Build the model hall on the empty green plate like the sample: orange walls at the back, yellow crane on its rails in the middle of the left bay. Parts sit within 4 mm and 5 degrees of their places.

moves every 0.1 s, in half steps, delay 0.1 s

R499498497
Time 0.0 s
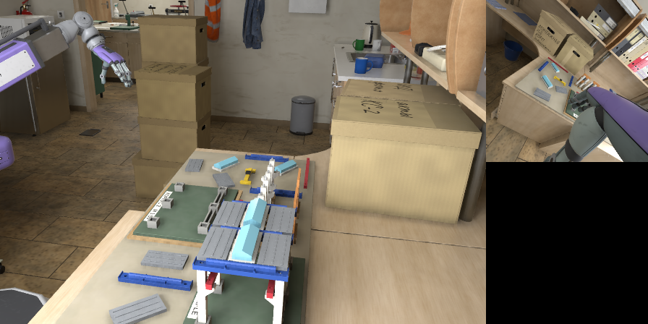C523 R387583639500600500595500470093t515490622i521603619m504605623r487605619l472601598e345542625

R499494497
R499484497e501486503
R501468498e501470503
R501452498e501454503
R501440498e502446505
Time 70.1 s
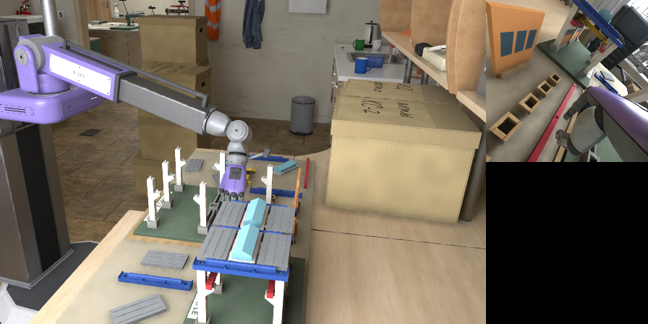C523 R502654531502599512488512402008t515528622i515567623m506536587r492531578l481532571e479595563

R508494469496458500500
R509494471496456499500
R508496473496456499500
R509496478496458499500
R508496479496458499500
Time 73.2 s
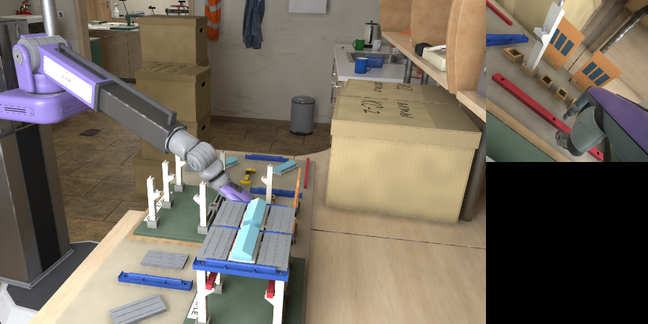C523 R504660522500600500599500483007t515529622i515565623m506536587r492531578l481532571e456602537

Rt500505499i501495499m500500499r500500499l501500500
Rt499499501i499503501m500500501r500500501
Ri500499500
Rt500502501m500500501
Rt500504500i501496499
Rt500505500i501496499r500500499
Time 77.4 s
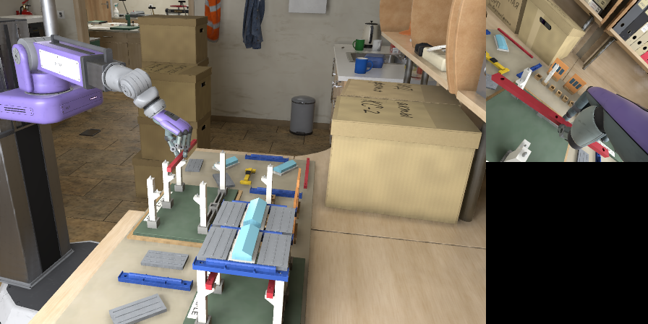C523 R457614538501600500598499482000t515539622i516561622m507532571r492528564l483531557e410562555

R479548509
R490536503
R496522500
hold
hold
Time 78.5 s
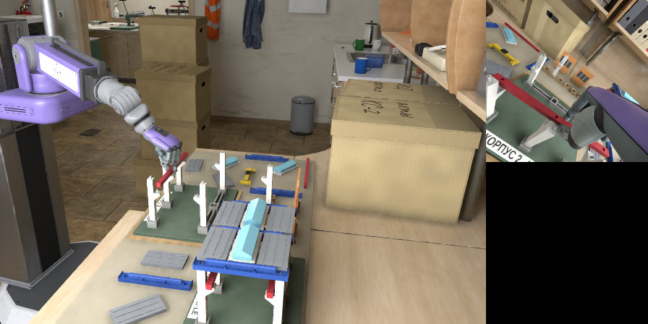C523 R450625540501600502598499482000t515539622i516561622m507532571r492528564l483531557e404572558

R489508502504504495500
R491508501
R493508502
R496508500
R497510501501500498500
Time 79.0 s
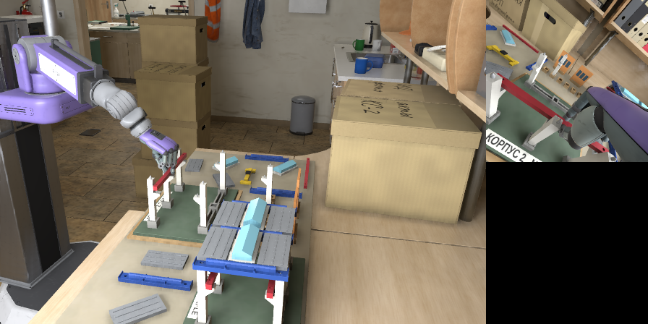C523 R448627541504600504598497480000t515539622i516561622m507532571r492528564l483531557e401574558

R500510500
R500510500
R498508499
hold
hold
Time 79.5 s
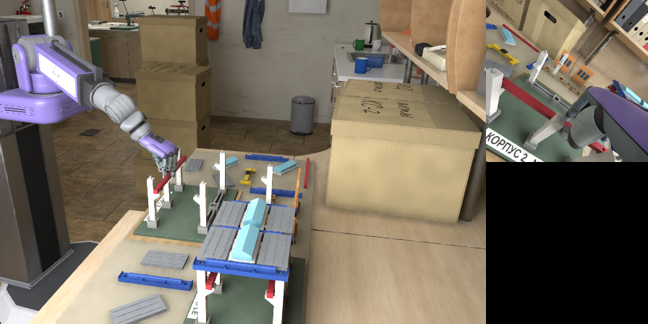C523 R448630541505600504598496480000t515539622i516561622m507532571r492528564l483531557e400576558

hold
Rt502513495i501491498m500500499
Rt500504499i500497500r500500499
Rt500499500i500501500m500500501r500500499
Rm500500501r499500500
R500500500t500499499i500501500r499500500
Ri500501500r500500499
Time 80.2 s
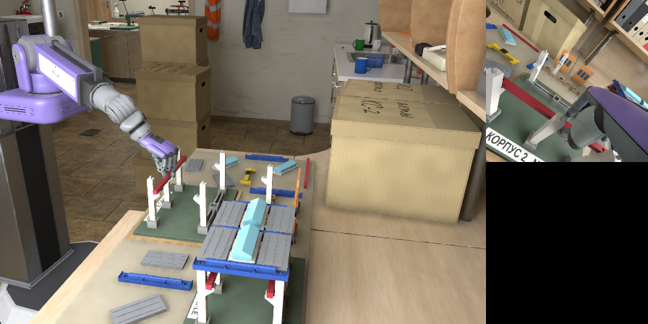C523 R448630541505600504598496480000t515537622i516562622m507532571r492528565l483531557e400576558

Rt500497500i499503501r501500500
Rt500491500i499507501m500500504r500500503l500500502
Rm500500507l500500508
Ri500503500m500502511r499502508l500499508
Rr499501506l500501506
Ri500499500m500502506l500500503
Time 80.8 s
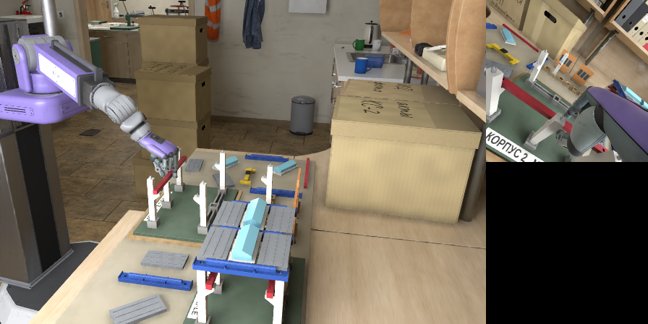C523 R448630541505600504598496480007t515529621i515569623m507533578r492529570l483531562e400576558

R498492499r500501503l500501502
R498472499m500501503r500501503l500501502
R502448501t500497501i500502500m499502503r500501503l500501502
R511430500r500501503l500501505
R527426497
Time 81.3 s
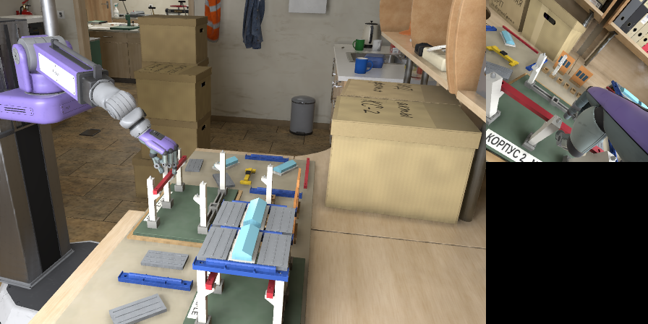C523 R448625541505600504598496480009t515527622i515568623m507535586r492530576l482532567e400573558

R560440493499498502500t500499500l500501502
R590458494l500500501
R615476497499498502500l500500501
R621486501497500501500
R626494505497500501500
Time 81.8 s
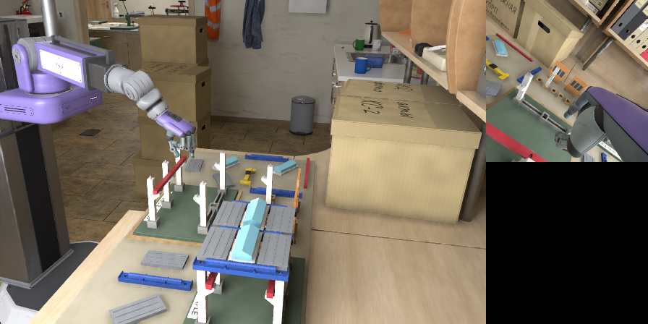C523 R464613540503600504598498481013t515525622i515570623m506537587r492531578l482532570e415562555

R626498512497498501500
R624502517497498501500
R624504524
R622508527498500499500
R618514532498498499500
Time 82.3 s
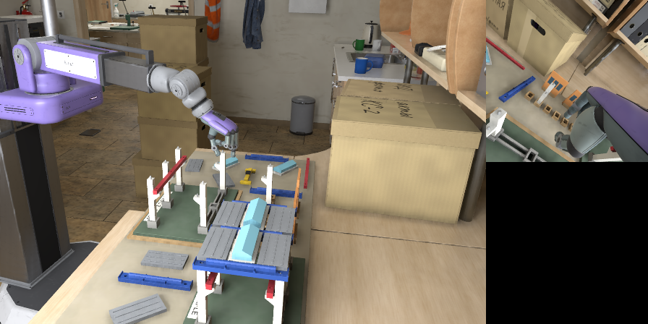C523 R494613542501600502598500482013t515525622i515570623m506537587r492531578l482532571e444562556

R616520538497498501500
R609524539
R588528533498500499500
R561530525
R531528514
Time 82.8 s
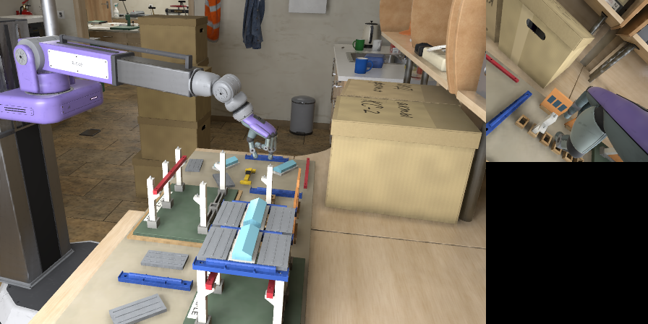C523 R521618551499600501598501483013t515525622i515570623m506537587r492531578l482532571e471566562

R511522506
R499512502
hold
hold
hold
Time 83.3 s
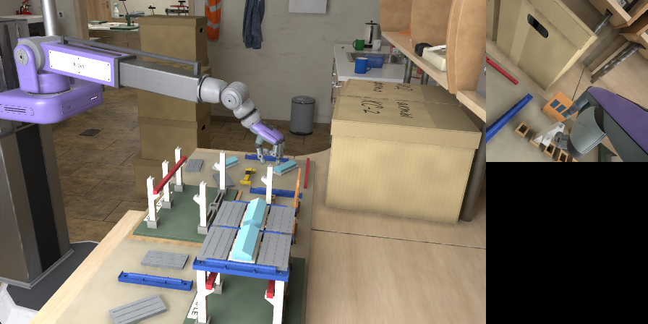C523 R526623553500600500598500483013t515525622i515570623m506537587r492531578l482532571e474570564

hold
hold
R496498499
hold
R496496499
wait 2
R498500499
R498516499
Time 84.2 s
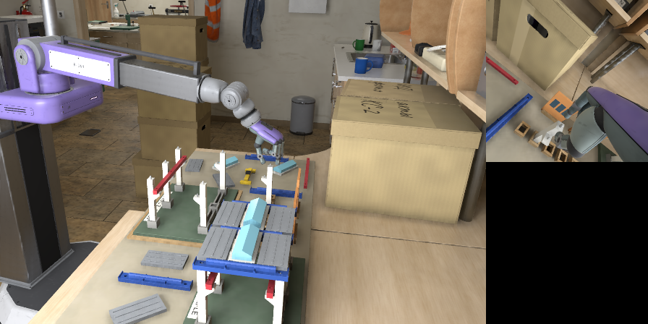C523 R525623552500600500598500483013t515525622i515570623m506537587r492531578l482532571e474570564

R498532499499498502500t500502500i500497500
R496538499t500503499i500496499
R496530499t501508498i501491499m501499498r500499498l501500499
R498516499t500502500i500499500m501500500r499500500l501500500
R498504499t500504499i500497499m500499499r500500499
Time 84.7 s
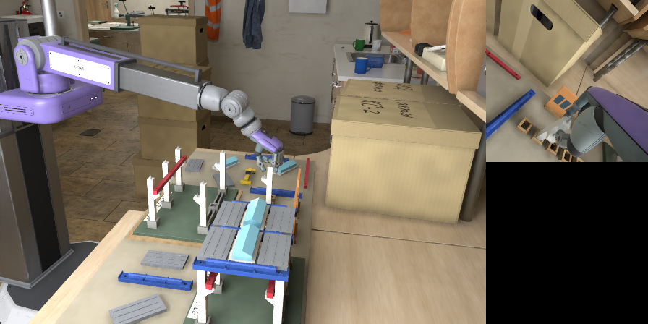C523 R525630552499600500599501483005t515530621i516564622m506536586r492531578l482532570e475576563

Rt500509498i501491498m500499496r500499496l501500497
Rt500499501i500501500m500500501r500501500l500500501
Ri499507501r500500501
Rt501502499i500502500m500500502r500500501l500500501
Rt501511496i501491498m500499496r500499496l501500497
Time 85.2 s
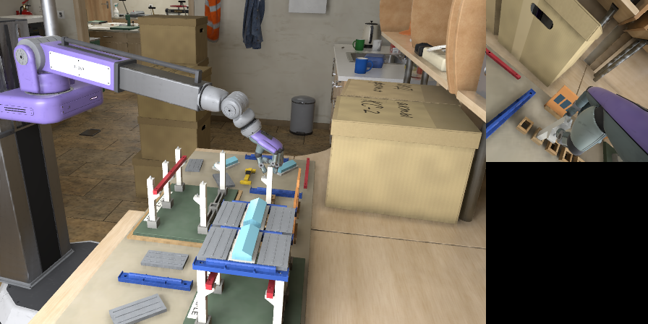C523 R525630552499600500599501483006t515530622i515566623m507536586r492531578l482532570e475577563

Rt501516494i502485496m500498496r500499496l502499496
Rt499497502i499507501m500501501r500500501l500501502
Rt500502500i500502500m500501502r500500501l500501502
Rt501508498i501494499m500500498r500500497l500500499
Rt502514495i502486497m500498496r500499496l502499496
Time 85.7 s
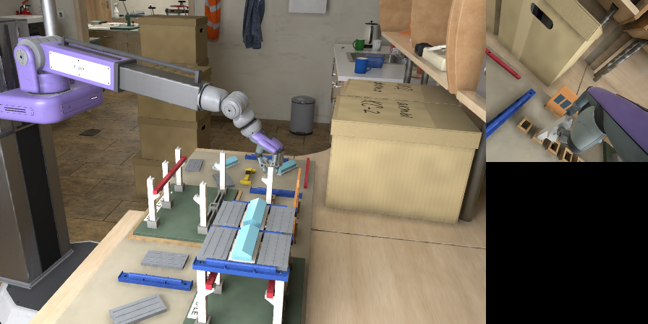C523 R525630552499600500599501483001t515535621i516565622m507536585r492531577l482532569e475577563

Rm500498496r500499496
Rt501512495i502488497m500498496r500499496l502500496
Ri502488497m500499496r500499496l501500496
Rm500499496r500499496
Rm500499496r500499496l501499496
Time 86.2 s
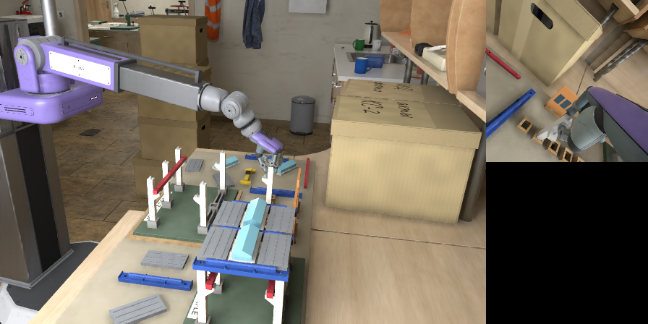C523 R525630552499600500599501483000t516537620i516563622m507533578r492529571l483531562e475577563

R498496499m500499496r500499496
R498494499m500499496r500499496l500500497
R498492499m500499496r500500496
R497490501
R497480501m500500497r500500497l500501499
R498466499
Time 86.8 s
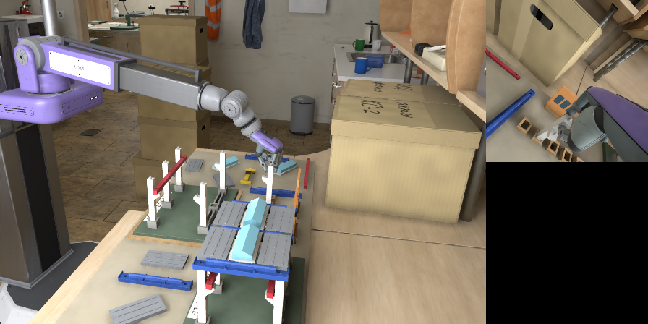C523 R525629552499600500599501483000t516537620i516563622m507532573r492528566l483531558e475576563

R491452496
R476444489
R448448480
R418456469
R395470462500502500500
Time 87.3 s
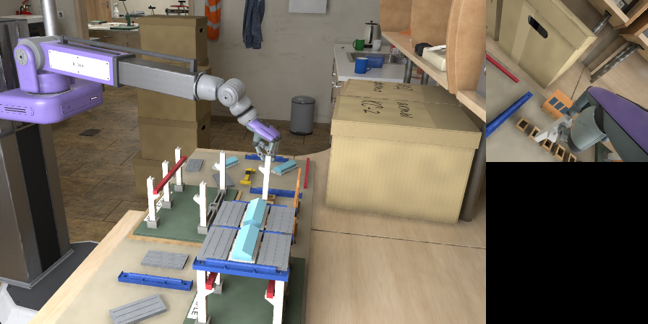C523 R521619550499600500599501483000t516537620i516563622m507532571r492528564l483531557e470567562

R384478462
R381484465
R379490469500500500500
R392500476
R412510484500500500500
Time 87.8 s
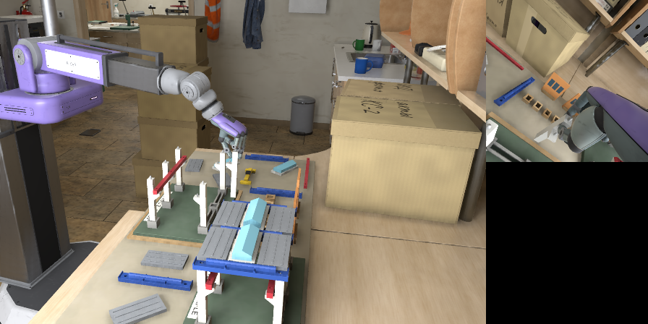C523 R495615542500600500598500483000t515537620i516563622m507532571r492528564l483531557e445563557

R442516489
R470518495
R490516498
hold
hold
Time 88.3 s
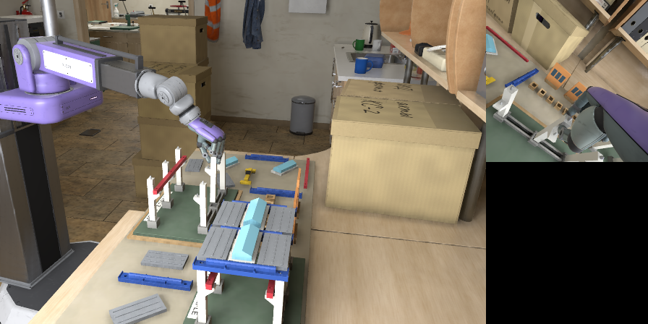C523 R482618540500600500598500483000t515537620i516563622m507532571r492528564l483531557e433566555

hold
hold
hold
hold
R499498502
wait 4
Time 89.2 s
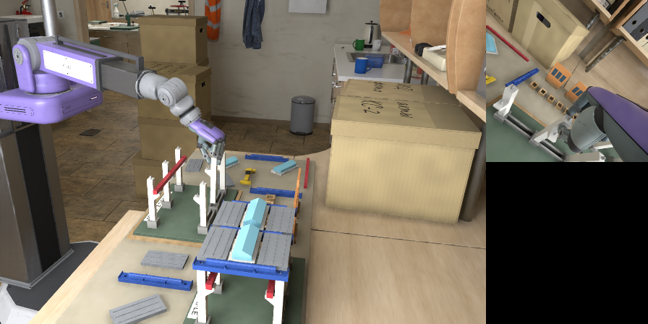C523 R482619540500600500598500483000t515537620i516563622m507532571r492528564l483531557e434566555

R496502499501502498500
R496508499500504496500
R495510496500506494500
R496510499
R496510499
R497512501
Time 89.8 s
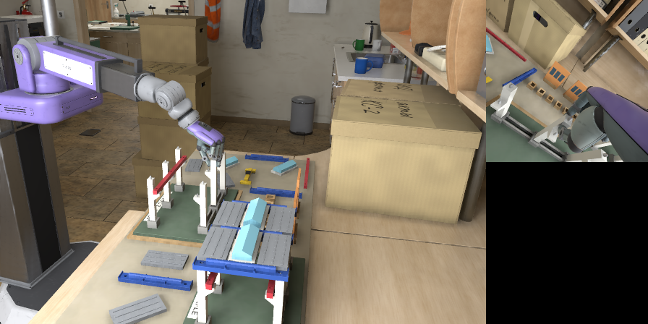C523 R482620539503600500598497480000t515537620i516563622m507532571r492528564l483531557e432569556

R498512499
R500512500
R500510500
R497510501
R497510501
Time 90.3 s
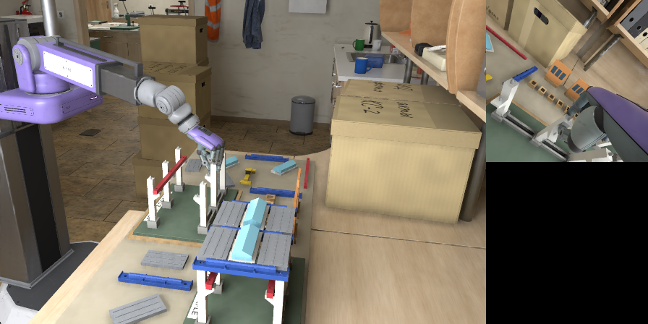C523 R482624539503600500598497480000t515537620i516563622m507532571r492528564l483531557e432572556

R498512499
R498510499t502512496i502487497m500500499r499501498
R498506499
hold
hold
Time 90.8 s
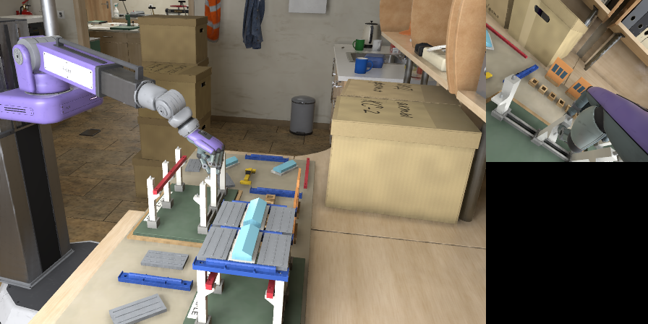C523 R482626539503600500598497480000t516537620i516563622m507532570r492529564l483531556e432574556

hold
Rt502509497i501490498r500500499
Rt500503499i500497499r500500499
Rt500499500i500501500r499500500
Rr499500500
Rt500499500i500501500r500500499
Ri500501500r500500499
Rt500497500i500503500m500500501r500500501l500500501
Rt500492500i499506500m500500503r500500503l500499504
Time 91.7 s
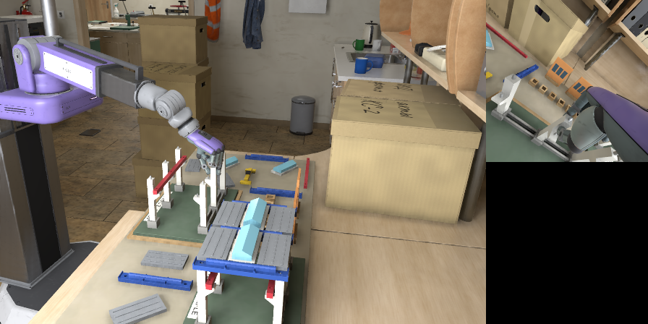C523 R482627539503600500598497480000t515535621i516565623m507532570r492529564l483531556e432574556

Ri499505500m500502511r500501506l500500508
Rt500494501i499502500m500502508l500500506
R499494502r499502509l500501508
R500474500m500501503l500501505
R502450501t500502500i500501500m499503508r499502506l500501507
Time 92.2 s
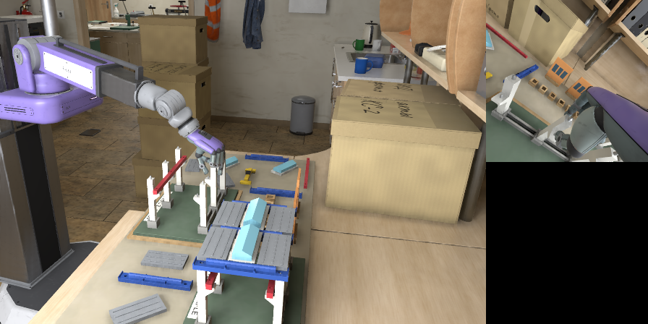C523 R482626540503600500598497480011t515526622i515569623m507534579r492530573l482531565e432574556

R516430502t500503500i500498500r500501503
R536426505
R569442509
R598464514502498501500i500501500
R616486521501498503500t500506498i500496499m500499499r500500498l501500499
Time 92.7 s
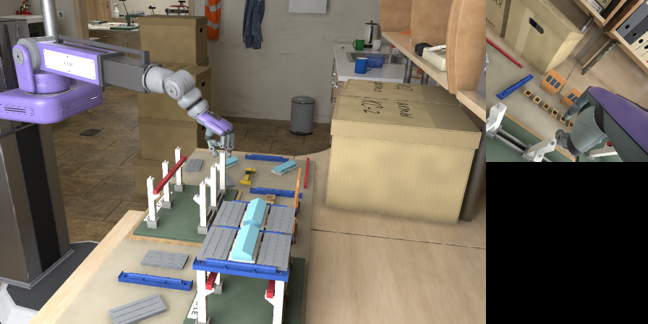C523 R491612541503600500598498480008t515529622i515567623m506537587r491531578l482532570e438562556

R622506527499498502500t499500500i500501500m500499500r500500499l500501501
R620524533499498502500i500501500
R609540533t500504499i500497500m500499499r500499499l501500500
R584552528500498500500t501511496i501490498m500498496r500499496l501499496
R557554519t502515495i502485497l502499496
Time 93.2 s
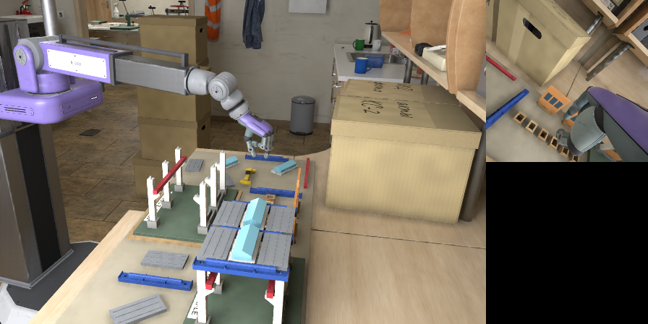C523 R519616547500600500598500481003t515532621i515565623m506536586r491531578l482532570e466564559

R528538511t500495502i500504501m500501502r500500501l500501502
Rt499493503i499508502m500502503
Rt499489504l500501502
Rl500500502
hold
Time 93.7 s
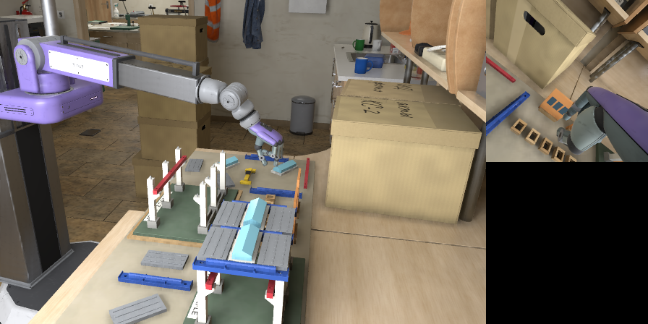C523 R525623549500600500598500482004t515532622i516566623m506536587r491531578l482532570e474570561

hold
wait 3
B504501500
B514503500
B528506500
R503502499 B539508500
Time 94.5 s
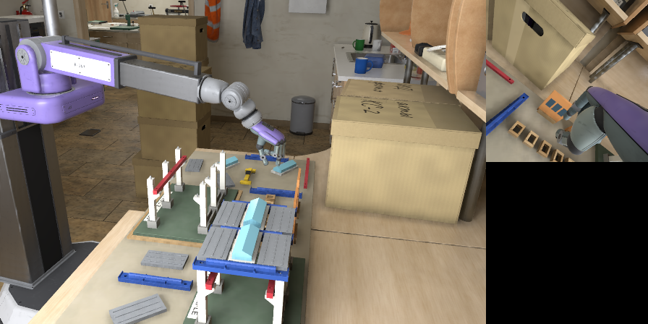C523 R528622549501600500598499482006t515530622i516566623m506536587r491531578l481532571e476571561

B544509500
B539508500
B529506499
B514503499
hold
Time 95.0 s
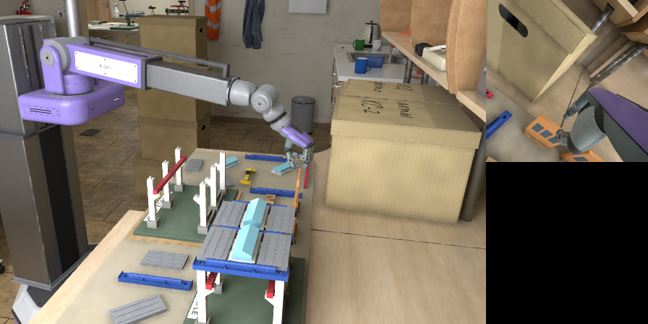C523 R548623547500600500598500482006t515530622i516566623m506536587r491531578l481532571e495570559

hold
hold
hold
hold
hold
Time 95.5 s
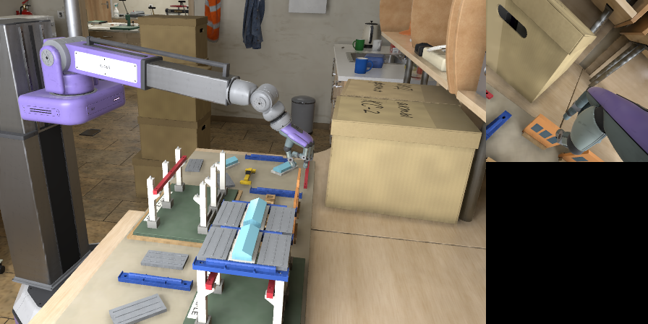C523 R547623547500600500598500482006t515530622i516566623m506536587r491531578l481532571e496570559

hold
R500518500
R502536501
R504550501
R500546500t500503500i500498500
R498536499t500504499i500497500l501501500
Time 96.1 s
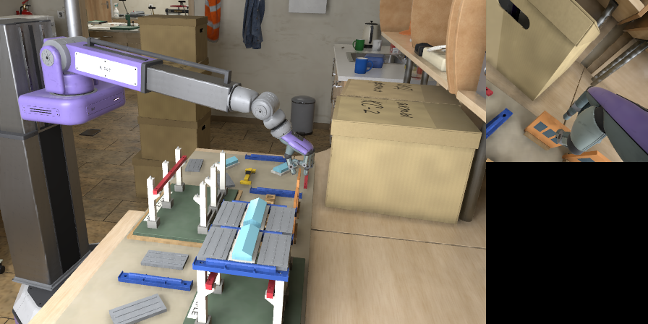C523 R548630547500600500598500482006t515530622i516566623m506536587r491531578l481532571e497576559

R498524499t501509497i501492498m500499498r500500498l501500498
R498512499t500501500i500498500m500500501r500500499l501501500
Rt500504499i500496499m500500499
Rt500507498i501493499m500499497r500499496l501500498
Rt499500501i499504501m500500501r500500501l500500501
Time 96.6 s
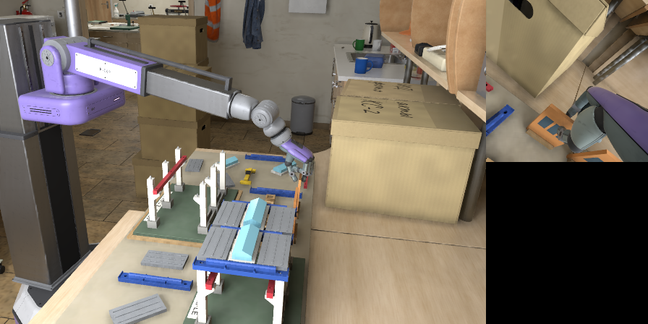C523 R548635547500600500598500482000t515536621i516560622m506536586r491531578l482532570e497581559

Rt500501502i500504501r500500501
Rt500501500i500497499m500501501r500500501l500500502
Rt501510496i502486496m500499496r500499496l501500497
Rt502515493i503482494m500498496l502499496
Rt500502500i500502501m500500501r500501500l500500501
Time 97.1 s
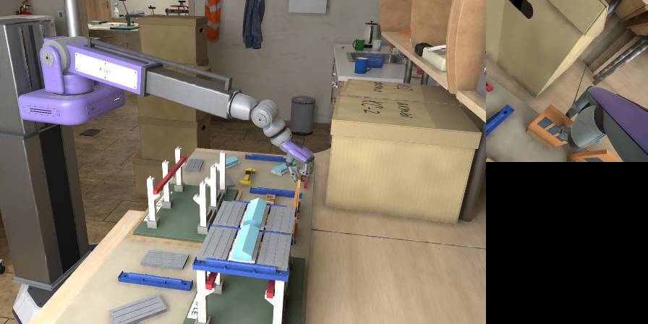C523 R548635547500600500598500482000t515539621i517557621m506536584r492531576l482532568e497581559

Rt500507498i500497500m500500501r500500499l500500501
Rt501513495i501490497m501499496r500499496l501500498
Rt501514494i502486496r500499496
Rt502516494i503484495r500499496l502500496
Rm500499496r500499496l502500496
Rt502517493m500499496r500499496
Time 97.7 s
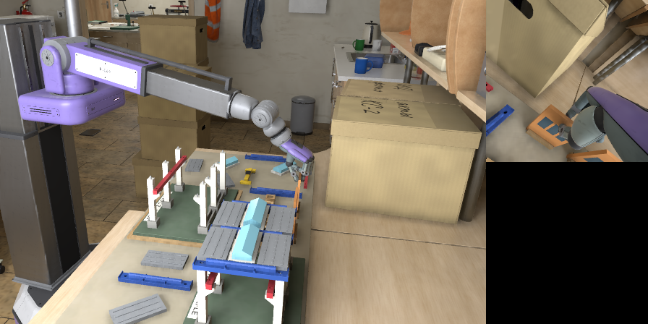C523 R548635547500600500598500482000t515540621i517557621m507535581r492530573l483531565e497581559

Ri501487495m500499496r500499496l501499496
Rt501517493m500499496r500499496l500499496
R497496501m500499496r500499496
R498494499m500499496r500499496l500500498
R498490499m500499496r500500496l500501498
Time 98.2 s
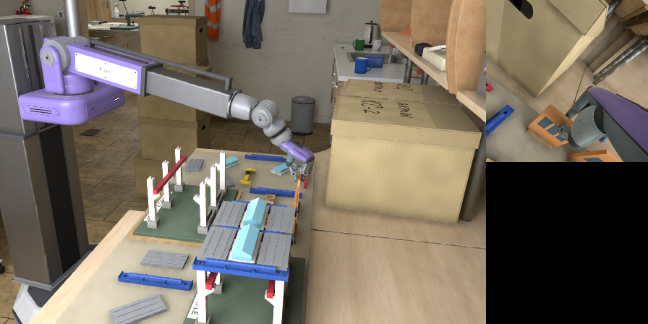C523 R548635547500600500598500482000t515540622i517556621m507533576r492528568l483530559e497581559

R498486499t502517493m500499496
R497472501
R496460500
R478450500
R455448500
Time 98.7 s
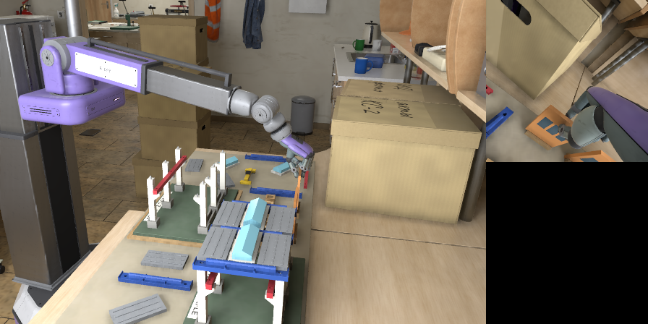C523 R548630547500600500598500482000t515540622i517556621m507532571r492528564l483531556e497577559

R422454502497498501500
R395466505
R379476508
R374480510
R373486514497500501500
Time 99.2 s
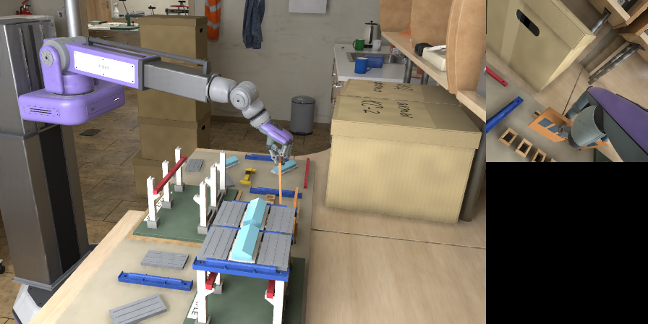C523 R529621548500600499598500483000t515540622i517556621m507532571r492528564l483531556e479569561

R374490516t503518492m500500499r500501498
R373494518
R379498520499500502500
R398506521
R423512518497500501500
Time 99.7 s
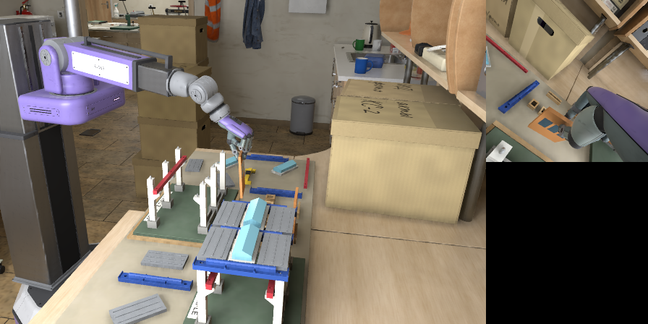C523 R500619552500600497598499483000t515540622i517556621m507532570r492529563l483531556e450567567

R453516510
R477518504499500502500
R494512500
hold
hold
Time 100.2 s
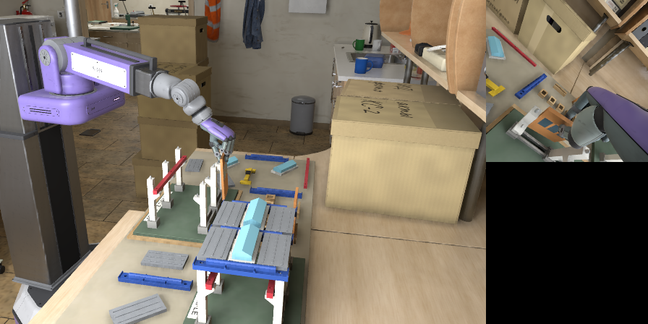C523 R489623554500600496598500482000t515540622i517556621m507532570r492529563l483531556e440570571

hold
R498498499501504503500
R498498499500508506500
R498498499500512506500
R498498499500512506500
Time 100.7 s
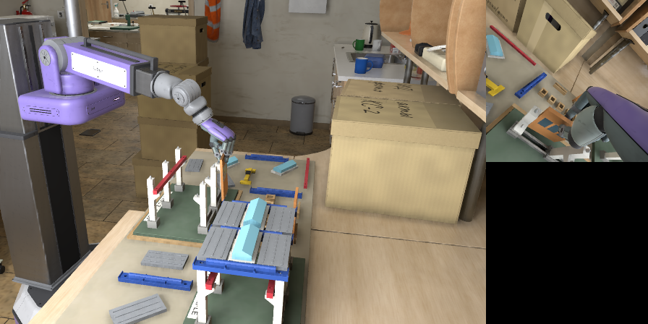C523 R489623554497600497598502480000t515540622i517556621m507532570r492529563l483531556e441569571

R498498499502508507500
R500496500500506504500
hold
R498498499500502500500
hold
